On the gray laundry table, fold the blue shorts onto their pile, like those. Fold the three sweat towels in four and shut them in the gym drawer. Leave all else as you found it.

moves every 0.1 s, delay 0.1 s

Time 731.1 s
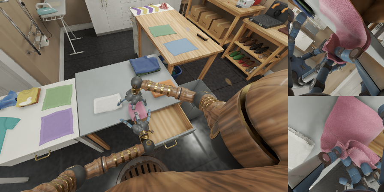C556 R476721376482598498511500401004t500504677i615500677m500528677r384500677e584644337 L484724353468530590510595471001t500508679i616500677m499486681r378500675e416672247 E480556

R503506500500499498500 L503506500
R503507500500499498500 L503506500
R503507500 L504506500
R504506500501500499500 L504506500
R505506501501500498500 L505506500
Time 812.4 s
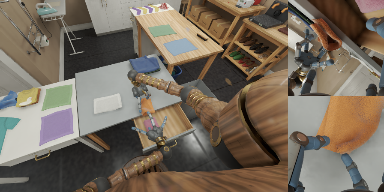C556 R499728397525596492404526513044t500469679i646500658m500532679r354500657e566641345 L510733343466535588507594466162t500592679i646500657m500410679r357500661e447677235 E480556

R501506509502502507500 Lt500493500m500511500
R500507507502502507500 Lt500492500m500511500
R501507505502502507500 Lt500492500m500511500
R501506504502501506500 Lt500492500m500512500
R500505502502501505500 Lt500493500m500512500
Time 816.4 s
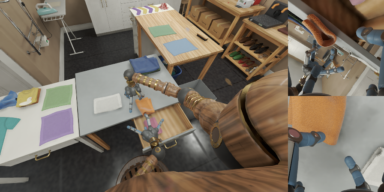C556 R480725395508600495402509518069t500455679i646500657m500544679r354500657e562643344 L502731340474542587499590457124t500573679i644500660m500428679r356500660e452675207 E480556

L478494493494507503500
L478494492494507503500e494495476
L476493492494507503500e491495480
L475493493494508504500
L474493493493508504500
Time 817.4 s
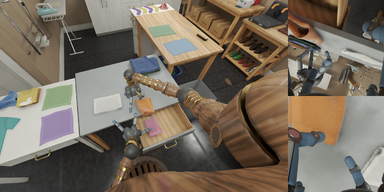C556 R480726395508600495402509518070t500455679i646500657m500545679r354500657e562643344 L474725334495563578469573439149t500585679i644500660m500415679r356500660e443670182 E480556

R504496498501505500500 L470492502491510504500
R506495497501508500500 L470492504491510504500
R508494497501509500500 L470492505491510505500
R509494497501509500500 L471492507491510505500
R509495496501510501500 L471494508491510504500
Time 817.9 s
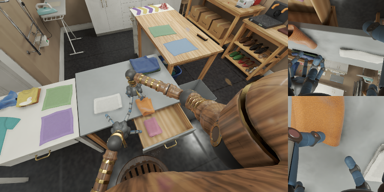C556 R484723394507600496406508532070t500455679i646500657m500545679r354500657e566646341 L458721336503575566451559435149t500585679i644500660m500415679r356500660e435672188 E480556

R510495495501511501500 L470494511491510504500
R511495494501511500500 L471495512491510505500
R511496494501512500500 L473495514491510505500
R512498494501513500500 L473496516491510504500
R513499494501513501500 L474497517491509504500
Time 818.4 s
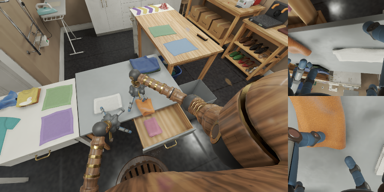C556 R490721392505600497415506553070t500455679i646500657m500545679r354500657e571651334 L443719343509585551434544438149t500585679i644500660m500415679r356500660e435676204 E480556

R513500493501513501500e509508487 L476497518491509505500
R514500492501514500500e509508487 L477497520491509505500
R513501491501514500500 L478497520491509504500
R513502492501514501500 L480498521491509504500
R512502491501514501500 L481498522492509505500
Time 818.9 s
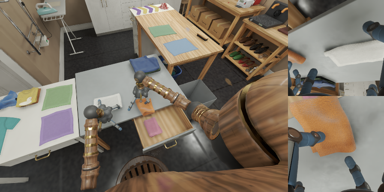C556 R496722388502600498430503572070t500455679i646500657m500545679r354500657e576655326 L432718353510593536422530445149t500585679i644500660m500415679r356500660e437678224 E480556

R512503491501514500500 L484498522492509505500
R512504492501514500500 L486498522492508504500
R510506493501513500500 L488499522493508504500
R508509495501513500500 L491499522493508504500
R505511496501511500500 L492500522493507504500
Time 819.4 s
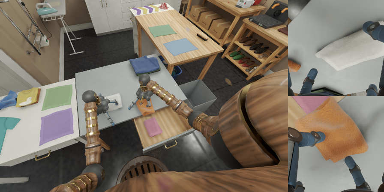C556 R502725385501600499451501587070t500455679i646500657m500545679r354500657e577662314 L424718365507598521412516456149t500585679i644500660m500415679r356500660e438675249 E480556

R503511497501508500500e498504494 L492501521494507504500
R501511498501505500500e499501498 L493502520494507503500
R500511498 L494502519495506503500
R500510498 L495503517495506503500
R500508498 L495504515495506503500
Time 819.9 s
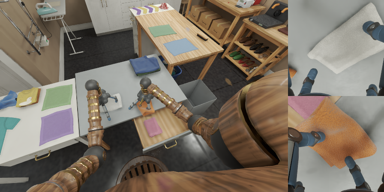C556 R503732384500600500461500592070t500455679i646500657m500545679r354500657e577665309 L420720376503600508406506467149t500585679i644500660m500415679r356500660e438668268 E480556

R501507499 L496503515496505503500
R501507499 L496502514497505502500
R500504499 L497501509498503501500
L498500502499501501500
hold
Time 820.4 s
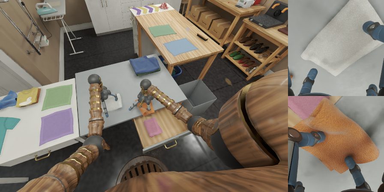C556 R504735384500600500461500592070t500455679i646500657m500544679r354500657e576665308 L418722383500600500403500475149t500585679i644500660m500415679r356500660e437662280 E480556

R500500498
hold
R500502499
R500504499
R502503500 L500499499
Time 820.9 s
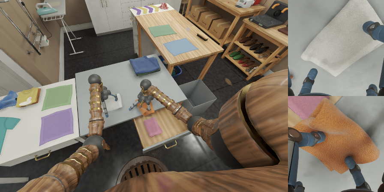C556 R504736384500600500461500592069t500455679i646500657m500545679r354500657e576665308 L418722383500600500403500475149t500585679i644500660m500415679r356500660e437662280 E480556

R506502500499500500500m500501500
R509502501
R511502502t500499501m498501500
R512502503
R513501503
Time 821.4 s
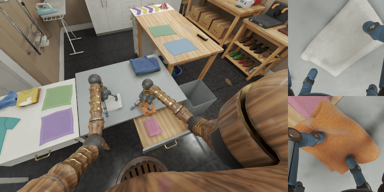C556 R507736385500600500461500592068t500456679i646500657m502544678r354500657e577665308 L418722383500600500403500475149t500585679i644500660m500415679r356500660e437662280 E480556

R514501503t500498501m497502501
R515502503500501500500m497502501
R516502503m497502501
R516501503m497502501e508498501
R517502504e508497502
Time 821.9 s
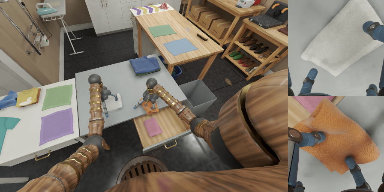C556 R515736387499600499462500593069t500456679i646500657m500544678r354500657e581665306 L418722383500600500403500475149t500585679i644500660m500415679r356500660e437661281 E480556

R517502504500501499500m497502501e507498501
R517501503t500498500e506498500
R517502503e507498500
R518502504m497502502
R518502504500501500500t500498501
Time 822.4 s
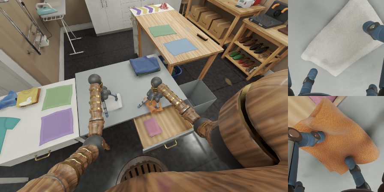C556 R524736390500600500463500593070t500455678i646500657m500545679r354500657e585664305 L418721383500600500403500475149t500585679i644500660m500415679r356500660e437661281 E480556

R518502504m498502502
R518502504
R519502504500501499500m498502501
R519502504
R517502503
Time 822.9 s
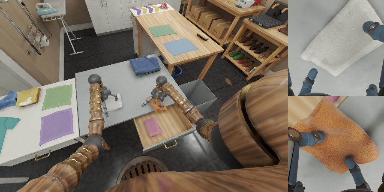C556 R533736392499600500464500593070t500455679i646500657m500544679r354500657e588664303 L418721383500600500403500475149t500585679i644500660m500415679r356500660e437661281 E480556

R517502503
R517502503500501499500
R516502503m498503500e507495503
R514502503
R514502503
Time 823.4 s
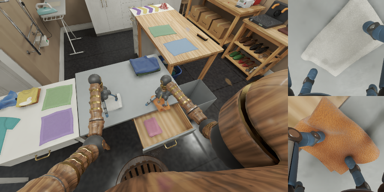C556 R541736394500600500465500594070t500455679i646500657m500544679r354500657e591663303 L418722383500600500403500475149t500585679i644500660m500415679r356500660e437662281 E480556

R512502502t500499500
R512501502500501500500
R511501502t500499500
R510502502
R507502501
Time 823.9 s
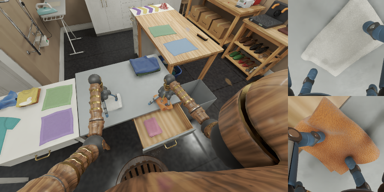C556 R547736396499600500466500594070t500455679i646500657m500545678r354500657e593662302 L418722383500600500403500475149t500585679i644500660m500415679r356500660e437661281 E480556

Rt500499501
Rt500502499i499500501m499497499r501500501
Rt500506498i494500505m500491497r504500504
Rt500508498i492500506m500488497r509500507
Rt500508498i492500506m500489497r509500507
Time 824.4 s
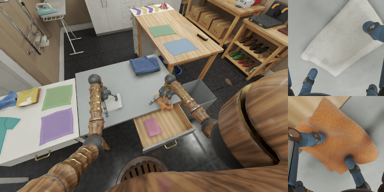C556 R548736396500600500466500594060t500459677i641500661m500538676r358500661e594662302 L418722383500600500403500475149t500585679i644500660m500415679r356500660e437661280 E480556

Rt500505499i492500506m500494499r508500506e493503500
Rt500502500i492500505m500499501r508500506e484509495
Rt500499501i492500505m500502502r508500505e478511493
Ri493500505m500503502r507500505e477511493
Rt500499501i497500502r503500502e478509494
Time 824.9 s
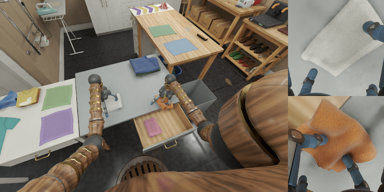C556 R548736396500600499466500594051t500463677i630500669m500534676r370500670e588665300 L418722383500600500403500475149t500585679i644500660m500415679r356500660e437662280 E480556

Ri501500500m500504502r499500499e479508495
Rt500498501i505500497r495500497e479507496
Ri507500496r493500495e480507496
Ri507500495m500504502r493500495e481506497
Rt500498501i506500496r494500495e483504498
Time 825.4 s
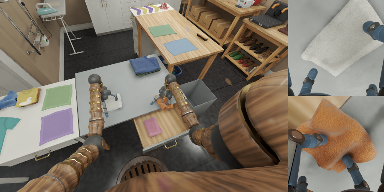C556 R548736396499600500466500594053t500462677i635500666m500535677r365500667e575670296 L418721383500600500403500475149t500585679i644500660m500415679r356500660e437661280 E480556

R498500498i505500497m500505502e485503498
R499496498501500499500t500493502i505500496m500509502r495500496
R499493498502500499500t500487501i505500495m500516502r494500495
R499491498503500500500t500485501i505500496m500517501r493500495
R499489498t500488500i503500497m500514501
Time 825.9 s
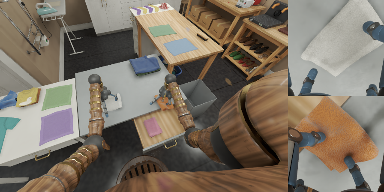C556 R548733396500600502466498594078t500451679i639500663m500548679r357500660e570672292 L418722383500600500403500475149t500585679i644500660m500415679r356500660e437661280 E480556

R500487497502500501500t500493500i503500497
R500486497503500501500t500498500i505500496m500503500
R500486497i504500497
R500486496503500501500t500501500
R501488493507500502500i505500496
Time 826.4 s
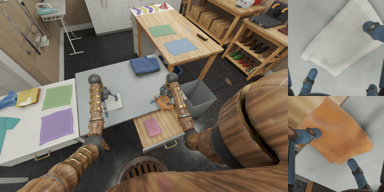C556 R548726395498600507466493594091t500445679i642500661m500555679r354500658e568673289 L418722383500600500403500475149t500585679i644500660m500415679r356500660e437661280 E480556

R502490488510500503500i504500496
R502490484512500504500
R502491483513500505500i504500497
R502493483513500504500
R503496482513501504500i503500497e450497463
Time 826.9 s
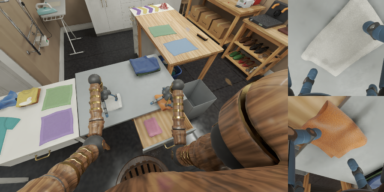C556 R550722390490596526467472590091t500445679i644500659m500555679r354500658e550677272 L418721383500600500403500475149t500585679i644500660m500415679r356500660e437662281 E480556

R503498481513501504500e453494464
R503499480513500504500e455491467
R504500480513500504500
R504501480514500504500
R504503480514500504500
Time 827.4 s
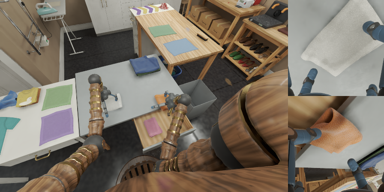C556 R552721380481584551471445579091t500445679i646500658m500555679r354500658e520672250 L418722383500600500403500475149t500585679i644500660m500415679r356500660e437661281 E480556

R504504480513501505500 L500500499
R505504481513501505500 L500503499
R504505481513500505500e481489483 L500505500
R503506482513500505500 L500507499
R503507483513500504500 L500508499
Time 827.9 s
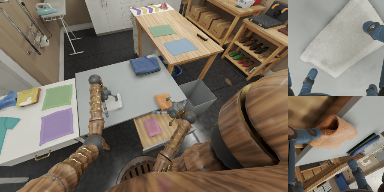C556 R553723371475568569476427564091t500445679i646500658m500555679r354500658e510666240 L418723384500600500403500475149t500585679i644500660m500415679r356500660e437661281 E480556

R503510484513500504500 L500510499
R502512486512500505500 L501510499
R502513489512500505500 L501510499
R502514492512500504500 L501511499
R501514493511500504500e502502503 L500511499
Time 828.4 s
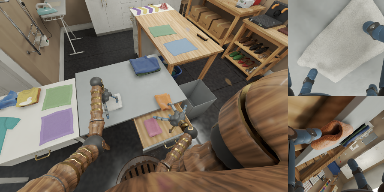C556 R554729365470546584484411543091t500445679i646500658m500555679r354500658e508664234 L418730384500600500403500475149t500585679i644500660m500415679r356500660e437662281 E480556

R501513495509501504500 L500510499
R500512498506501503500 L500510499
R499512500504500501500 L500510499
R499511501503500501500 L500509499
R498510501503500501500 L500508499
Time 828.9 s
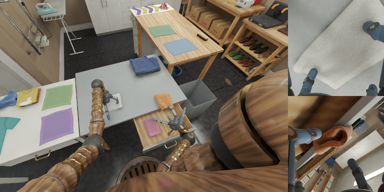C556 R554735364469535588488406533091t500445679i646500658m500555679r354500658e509665236 L418736384500600500403500475149t500585679i644500660m500415679r356500660e437662281 E480556

R498509502503500501500 L500506499
R498507502 L500505499
hold
R500500500500500500500 L500503498
hold
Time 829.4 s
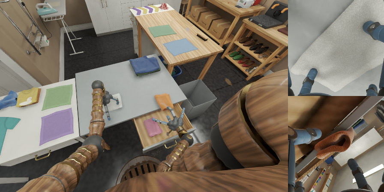C556 R554739365468531590489405529091t500445679i646500658m500555679r354500658e511666238 L418738384500600501403500475150t500585679i644500660m500415678r356500660e436662281 E480556

hold
R498501503
R496502506 Lm499499501
R495502509
R495502510
R496502511500499501500
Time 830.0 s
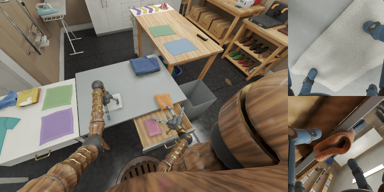C556 R552739368468531590489405529091t500445679i646500658m500555679r354500658e512667239 L418738384500600501403500475150t500585679i644500660m500415679r356500660e436662281 E480556

R495502512t500503500m500497500
R496501512t500505500m500495500
R496501511t500505500m500495500 Lt500499501
R496500510t500505500m500495500e501502507 Lm498499501
R497500508t500505500m500495500 Lm498499500
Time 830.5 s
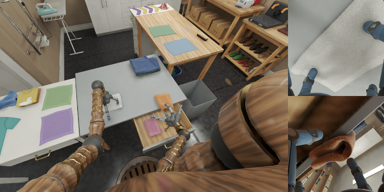C556 R550741375467531589490405529082t500449679i646500658m500551679r354500658e515669241 L418738384500600501403501475150t500585679i644500660m500415679r356500660e436662281 E480556

R498499504t500505500m500495500
Rt500505500m500495500
R500499499t500505500m500495500
Rt500505500m500495500 Lt500499500
Rt500505500m500495500
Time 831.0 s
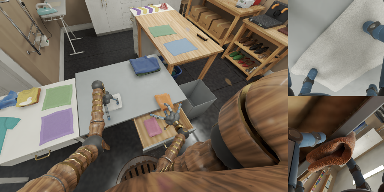C556 R549741377467531589489405529067t500457679i646500658m500544679r354500658e515669243 L418737384500600500403500475150t500585679i644500660m500415679r356500660e436662281 E480556

Rt500505500m500495500
Rt500505500m500495500
Rt500505500m500495500 Lt500499500
Rt500505500m500495500
Rt500505500m500495500
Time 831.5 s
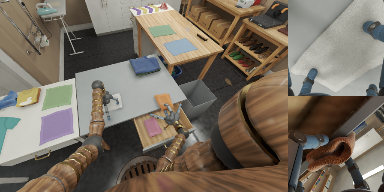C556 R549741377467531589489405529050t500466679i646500658m500536679r354500658e515669243 L418737384500600500403500475150t500585679i644500660m500415679r356500660e436662281 E480556

Rt500505500m500495500
Rt500505500m500495500
Rt500505500m500495500
Rt500505500m500495500 Lt500499500
Rt500505500m500494500
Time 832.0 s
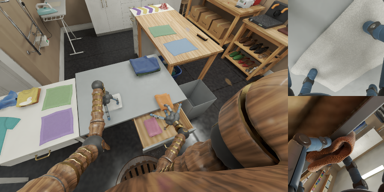C556 R549741377467531589489405529037t500473679i646500658m500530679r354500658e515669243 L418737384500600500403500475150t500585679i644500660m500415679r356500660e436662281 E480556

Rt500505500m500494500 Lm498499501
Rt500505500m500494500
Rt500505500m500494499
Rt500505500m500493499
Rt500506499m500493499 Lm498499500
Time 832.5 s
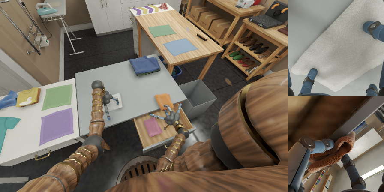C556 R549741377467531589489405529021t500481679i646500658m500522679r354500658e515669243 L418737384500600501403501475150t500585679i644500660m500415679r356500660e436662281 E480556

Rt500506499m500494499
Rt500506499m500493499
Rt500506500m500492499
Rt500506499m500496498
Rt500508496i499500501m500486493r501500501
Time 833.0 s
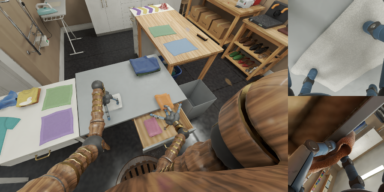C556 R549741377467531589489405529013t500486680i646500658m500519681r354500658e515669243 L418737384500600500403500475150t500585679i644500660m500415679r356500660e436662281 E480556

Rt500521486i494500505m500467479r505500504
Rt500530478i492500506m501453465r507500506
Rt500531476i492500506m501451460r508500506
Ri492500506r508500506
Ri492500506r508500506
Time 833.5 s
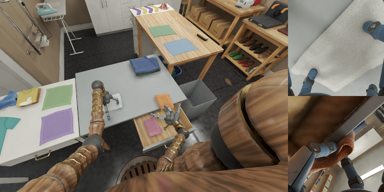C556 R549740377467531589490405529006t500491678i638500664m499516680r362500664e515669243 L418738384500600501403500475150t500585679i644500660m500415679r356500660e436662281 E480556

Ri492500505r508500505
R501501497i492500505r508500505
R502501494498501499500i492500505r508500505
R502500492497501499500i492500505r508500505
R502500491497500499500i491500504r509500505 Lm498499500
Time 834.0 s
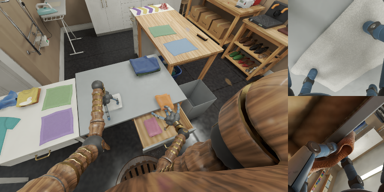C556 R549741376468532589489405531006t500491678i625500672m499516680r374500672e514668241 L418737384500600500403500475150t500585679i644500660m500415679r356500660e436662281 E480556

R502501491497500499500i493500504 Lt500498501
R502501490497500499500i494500503r505500502
R503501489497500499500r504500501
R503501489496500498500r503500501
R503501489495500498500 Lt500499500m498500500
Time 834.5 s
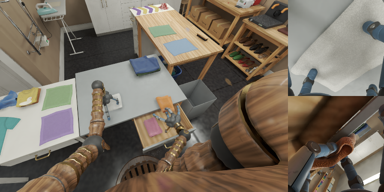C556 R550741371469537587488407535006t500491678i616500677m499516680r383500676e512667239 L418737384500600500403500475150t500585679i644500660m500415679r356500660e436662281 E480556

R502502489494500498500
R502503489493500497500
R503504489492500497500
R504505489491500497500 L501503499500499500500
R503506489491500497500e494497500
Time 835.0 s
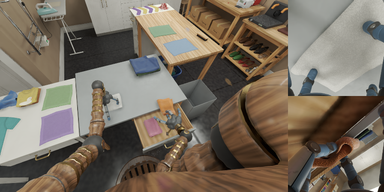C556 R552743365471549582483413546006t500490678i616500677m499515680r384500677e510665236 L418738384500600500403500475150t500585679i644500660m500415678r356500660e436662281 E480556

R502506489491500497500 Lt500498500
R502508489491500497500 Lm498500501
R503509490490500496500
R502509491490500496500 Lt500498500
R502509492490500496500
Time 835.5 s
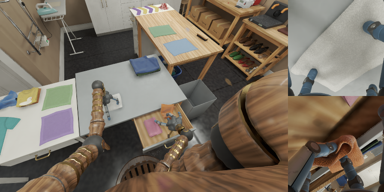C556 R554748359474564572478423561006t500490678i616500677m499515679r384500677e508664235 L418738384500600500403500474150t500585679i644500660m500415679r356500660e436662281 E480556

R502510493489500496500 L500503498
R501511494489500496500m501454462
R501511494490500497500e498501508
R501510494491500497500 Lt500498500
R502510493491500497500
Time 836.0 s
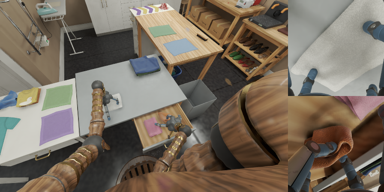C556 R554755355479578559474438574006t500489679i616500677m499514679r384500677e508665237 L418738384500600501403501474150t500585679i644500660m500415679r356500660e436662281 E480556

R501511494492500497500 Lm499500500
R501511495492500497500
R501510496492500497500
R502508496493500497500
R502508496494500498500
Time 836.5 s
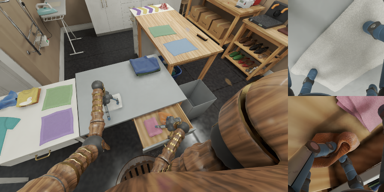C556 R555761351484587546471451582005t500489679i616500677m499514679r384500677e509666240 L418738384500600501403501474150t500585679i644500660m500415679r356500660e436662281 E480556

R501508496494500498500
R501508496494500498500 Lm499501501
R501507496495500498500t500533475e500502507 Lt500498501
R501506497495500498500
R501505497496500498500
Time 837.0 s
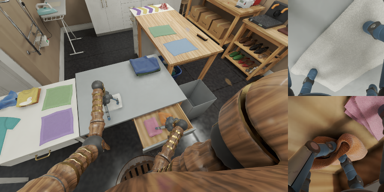C556 R556766349487592536469461587005t500488679i616500677m499513679r384500677e510667242 L418738384500600501403501474150t500585679i644500660m500415679r356500660e436662281 E480556

R501503498497500499500
hold
hold
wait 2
Lm498501500
R500501500
